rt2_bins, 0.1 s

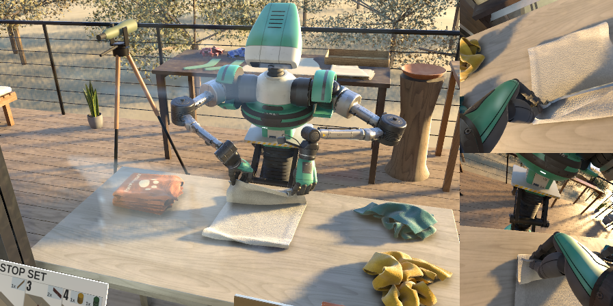R 428 -68 890, -10 -23 -97, -89 46 -2, 0, tips 16 40 124, 22 50 126, 3 48 126, -13 47 122, -27 49 109. L 426 160 884, -28 -30 -91, -88 -29 37, 0, tips 18 -46 123, 22 -55 127, 3 -46 125, -12 -47 122, -27 -47 109. Base. Camera 1795 397 1733, -84 -30 -45, -32 95 -4

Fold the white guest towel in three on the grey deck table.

0 123 128 133 125 126 130 255 128 128 128 128 128 128 128 128 128 128 128 128 128 128 128 123 128 133 122 128 120 255 128 128 128 128 128 128 128 128 128 128 128 128 128 128 128 128 128 128
